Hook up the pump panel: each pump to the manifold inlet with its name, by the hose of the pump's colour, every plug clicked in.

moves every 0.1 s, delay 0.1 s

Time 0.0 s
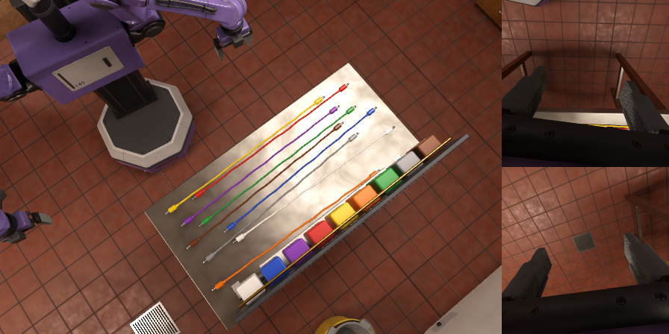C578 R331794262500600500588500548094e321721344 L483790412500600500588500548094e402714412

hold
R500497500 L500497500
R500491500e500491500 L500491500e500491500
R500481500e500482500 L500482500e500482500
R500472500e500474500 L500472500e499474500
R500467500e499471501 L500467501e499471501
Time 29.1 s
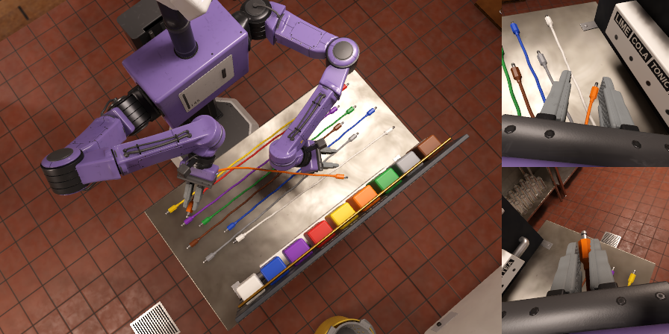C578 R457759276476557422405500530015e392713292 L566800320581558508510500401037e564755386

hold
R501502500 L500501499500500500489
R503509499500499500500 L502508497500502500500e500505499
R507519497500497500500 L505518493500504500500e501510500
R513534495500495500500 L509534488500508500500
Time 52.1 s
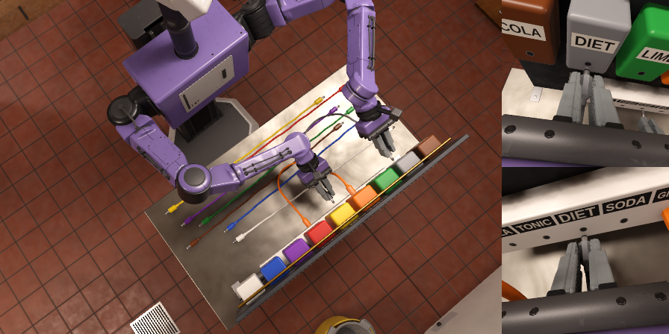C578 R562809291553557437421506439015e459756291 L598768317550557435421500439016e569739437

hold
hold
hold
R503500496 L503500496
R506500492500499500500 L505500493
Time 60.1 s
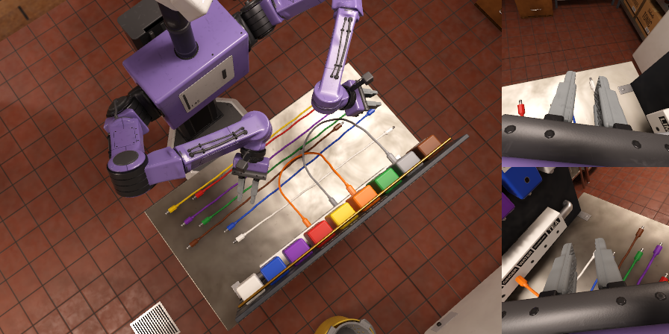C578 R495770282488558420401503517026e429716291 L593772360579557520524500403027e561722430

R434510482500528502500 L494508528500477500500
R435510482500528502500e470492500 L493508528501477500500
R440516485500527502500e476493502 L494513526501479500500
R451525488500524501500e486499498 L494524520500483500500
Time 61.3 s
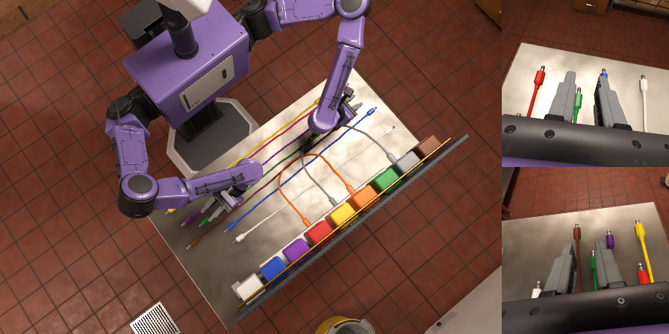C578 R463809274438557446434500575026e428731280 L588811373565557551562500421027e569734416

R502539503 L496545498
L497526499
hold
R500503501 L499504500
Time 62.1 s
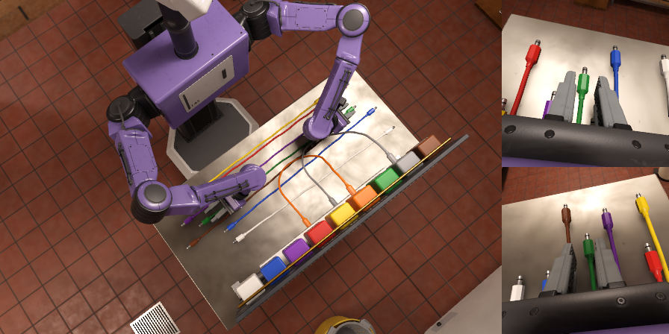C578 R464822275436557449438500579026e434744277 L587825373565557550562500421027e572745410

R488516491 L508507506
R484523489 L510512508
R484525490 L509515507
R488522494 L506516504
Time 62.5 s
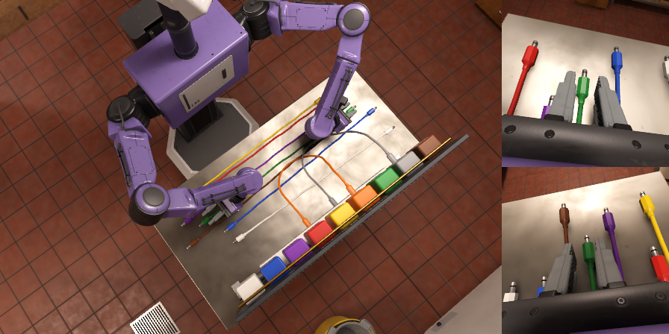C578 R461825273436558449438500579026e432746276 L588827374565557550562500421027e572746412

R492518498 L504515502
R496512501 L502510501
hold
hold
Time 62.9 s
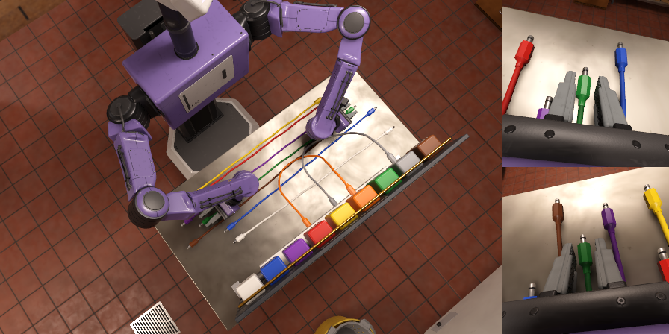C578 R458832272436557449438500579026e430750274 L590832375565557550562500421027e573749412

L500501500
R500500500
R500500500500500500474 L500500500500500500474
hold
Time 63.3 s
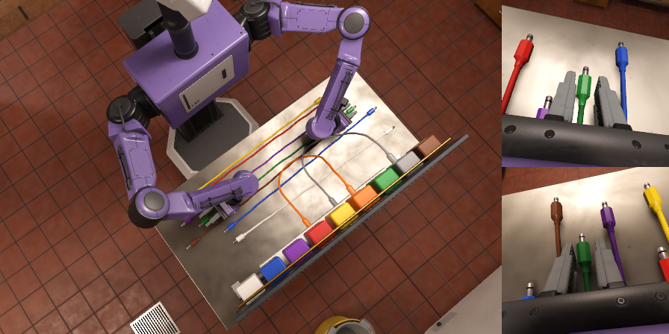C578 R458832272436557449438500579026e430751274 L590832375565557550562500421026e573750412

hold
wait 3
R498491503 L498492503
R495482506 L495483507
R489471515 L488471515
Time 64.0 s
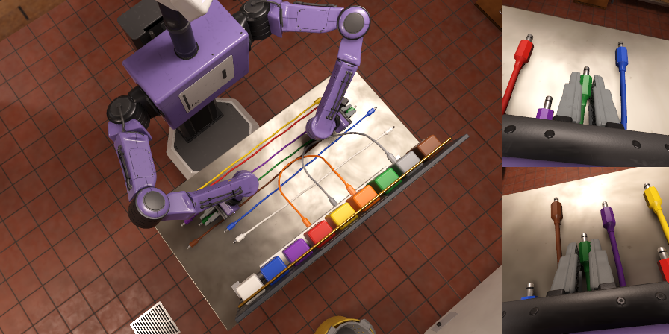C578 R458832272436557449438500579015e430750274 L590832375565557550561500421016e573749412

R486463523500498500500 L483463521500502500500
R492458526500493501500 L485457519500506500500
R503455524500487501500 L491455513501510500500
R516453518500481501500 L499453502501514500500
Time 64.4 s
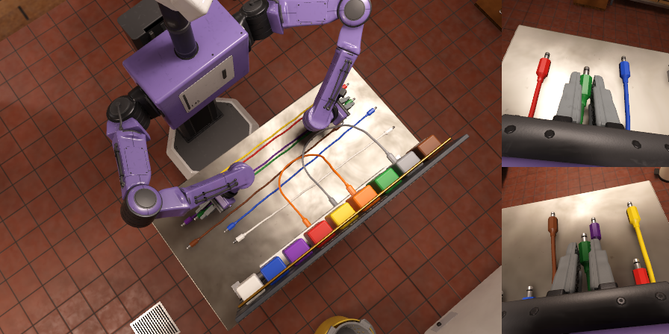C578 R455822277437558448436500577015e427743275 L586822380566558548559500420016e572742419

R527451513500477501500 L505452494501517500500
R533450510500475500500 L509450488500519500500
R535449509500474500500 L510449486500520500500
R536449510500474500500 L511449485500521499500
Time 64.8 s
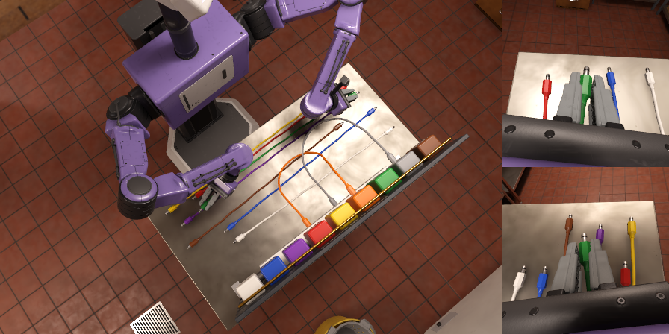C578 R460809282448558437423500564015e428731280 L586809380572558539548500412016e569734429

R537449510500474500500 L510449485500521499500
R537450510499474500500 L510449484500521499500
R538451510499474500500 L510450483500521500500
R542454511500474498500 L508455480499522500500
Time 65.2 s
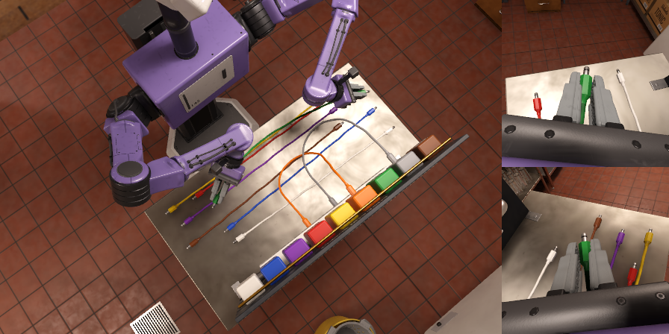C578 R471793285467558425408500540015e427720287 L590793375579558522527500404016e565730440

R547459511500475496500 L505461476498523500500e497517527
R554467511501476493500 L502469470497524500500e502523521
R560474510502478491500 L500475465496525501500e504524515
R564478511503478489500 L498480462495525502500
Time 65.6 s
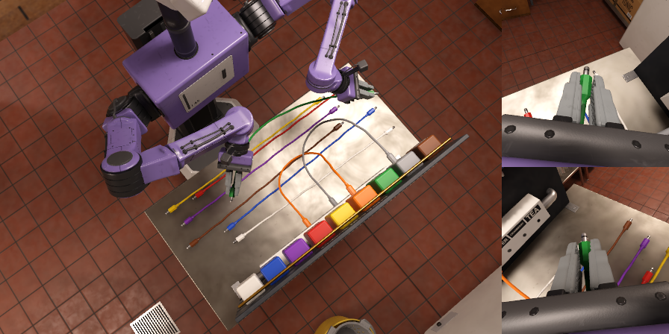C578 R486778289493558419401503511015e425715290 L592778368581558500501499400016e563734449

R566480511503479488500 L497482461495526502500
R567480512503478487500 L495483461494526502500
R567480512503479487500 L494483461494526502500
R567480513503479487500 L494483461494526503500
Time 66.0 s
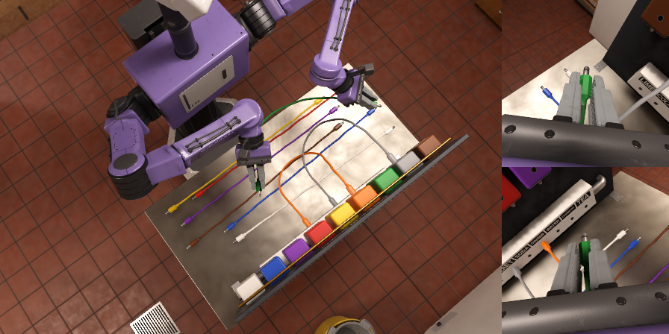C578 R504772292514560421401512491015e429718289 L591773358578559479477495403016e564739452

R567480513503479488500 L494484460495526503500
R566480513503478488500 L494483460495527503500
R566480513503478488500 L493483461494527502500
R565480514503478487500 L492483461494526503500
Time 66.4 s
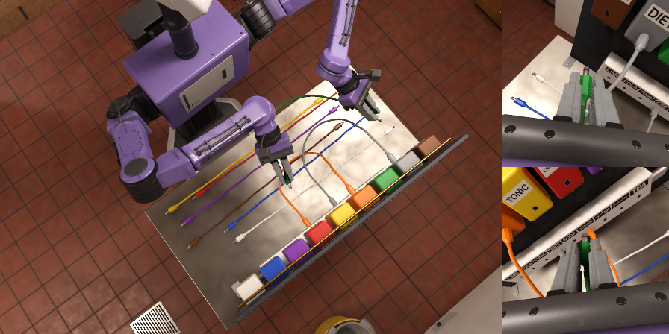C578 R524766296539559429408525470015e435723288 L590768346567559456452489413016e565742453

R564480514503479487500 L492486462494525503500
R556483512503482489500 L495498465495522502500
R547488510503486491500 L499514470496518502500
R541497508502491494500 L503536475
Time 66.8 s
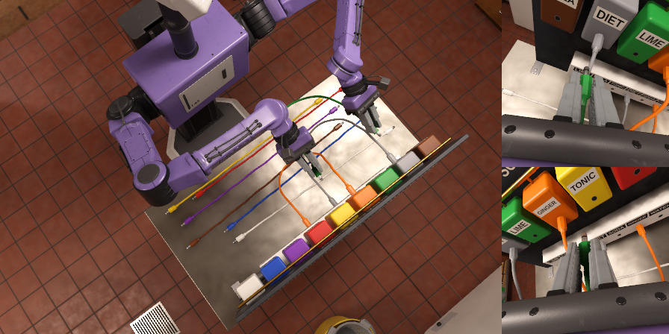C578 R544760301561555442421537452015e441730287 L588763334551558436431483430016e566742452

R541506508 L507555480
R545514509 L509567483
R551518510 L511574485
R554521511 L511577486
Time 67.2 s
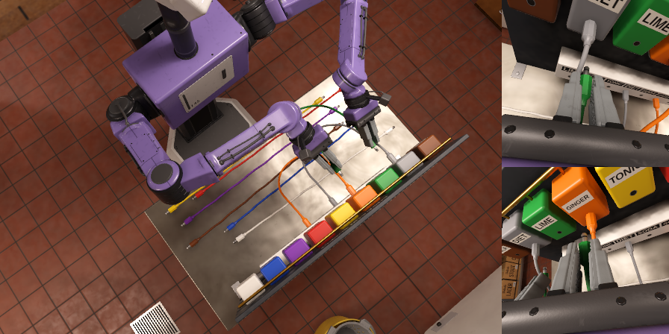C578 R558758303569552450428543445015e449734289 L589773326542556429423481440016e568745448

R554522510 L511579486
R547521503 L512571484
R537518497 L512559483
R524512493 L510541485
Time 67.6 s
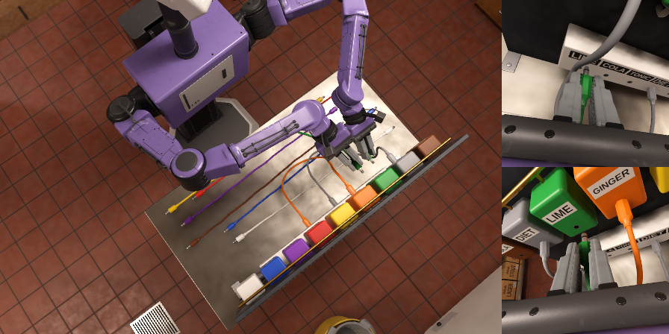C578 R574764307569552450428543445015e461740299 L592795321542556428423480440016e571748441

R513507494 L507525488500501500500
R506503496 L504512492
hold
hold
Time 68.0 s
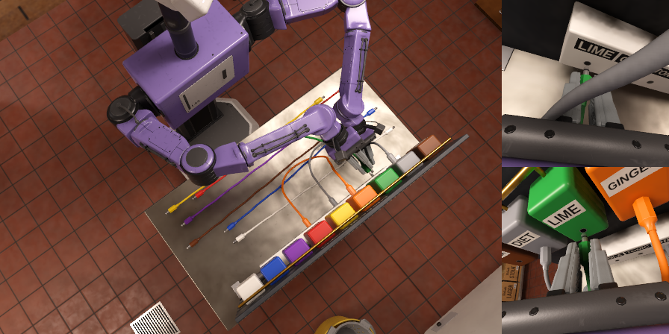C578 R582768305569552450428543445015e465743302 L596808317541556428422480440016e573750435

R500501499
hold
hold
R503500496 L503500496
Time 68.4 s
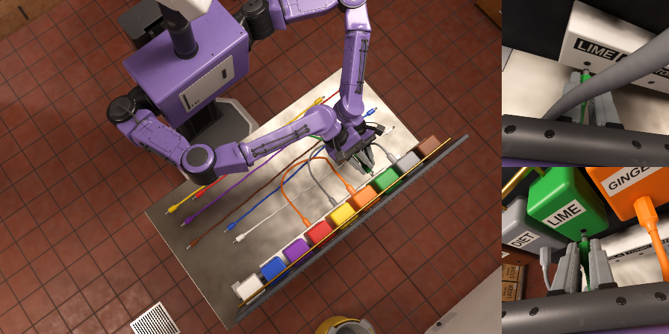C578 R582768305570552450428543445015e466743302 L596809316541556428422480440016e573750435

R505500492500499500500 L506500492
R508500489 L509500489500501500500
R509500488 L509500488
L507500491
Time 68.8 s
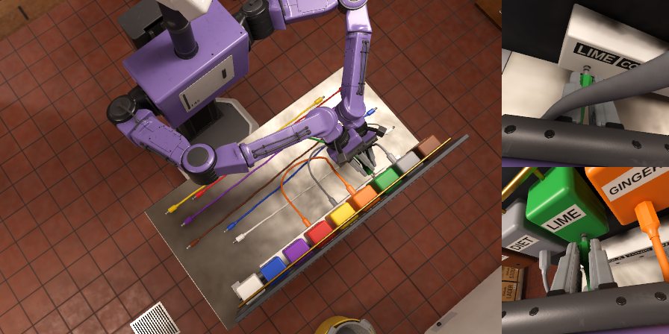C578 R583768304570552451429543444015e466744302 L597809314541556428422480440016e573750433

hold
R505500493499500499500
hold
hold
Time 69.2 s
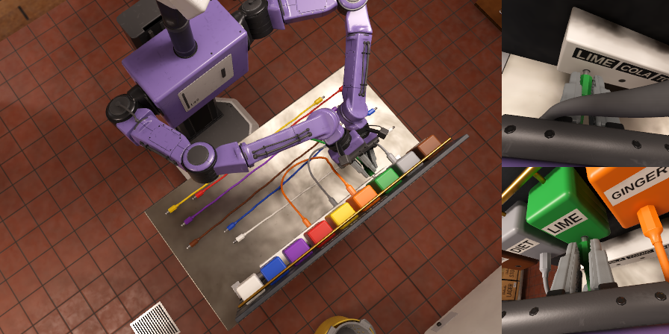C578 R584768303570553451429543444015e467745303 L598809314540557428422480441016e573749431

hold
hold
R506502490 L508502491
R510503483 L512503485499500499500
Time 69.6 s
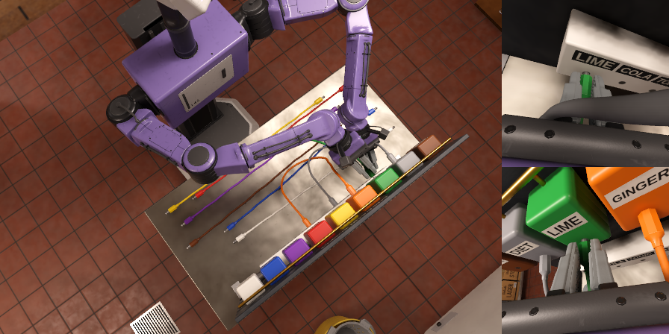C578 R584768302570552451429543444015e467745303 L598809313540557428422480441016e573749431

R513504479498501498500 L515504482
R514505477 L517505480498499499500
R515505477 L517505480498499499500
R514505478
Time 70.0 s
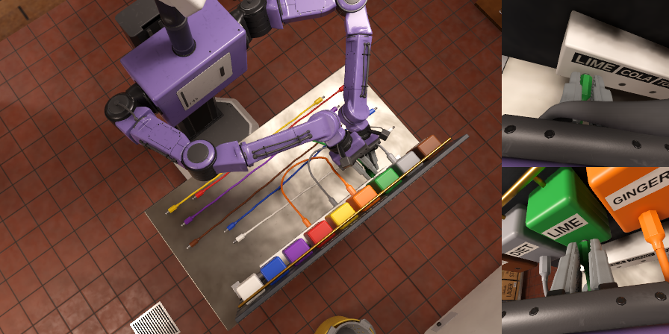C578 R585768302570552451429543444015e467746304 L599809312540557428421480441016e573749428

R511505480 L514505484
hold
hold
hold
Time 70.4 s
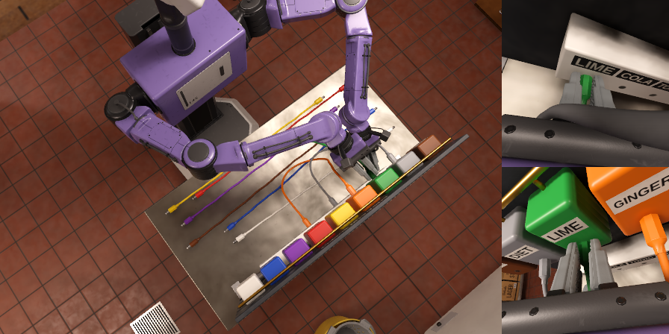C578 R585768301570552451429543444015e468747304 L600809311540556428422480441016e573749427

R503502492499501499500 L505502494499500499500
R497501502 L498500503500500499500
R495500504500501500500 L496500505
R495500504 L496500505
